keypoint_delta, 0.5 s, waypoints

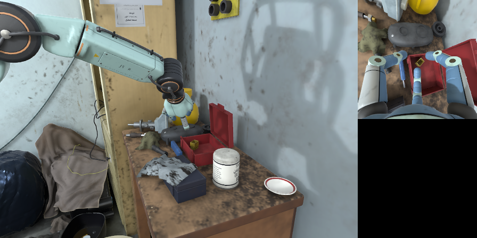R 5 266 783, 13 72 68, 96 6 -26, 44, tips 0 -33 146, 25 14 146, -25 14 146. Camera 1084, -1 32 95, 100 4 0

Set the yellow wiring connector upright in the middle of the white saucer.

R557512540483540442477537453t500504500i501501501m499501501
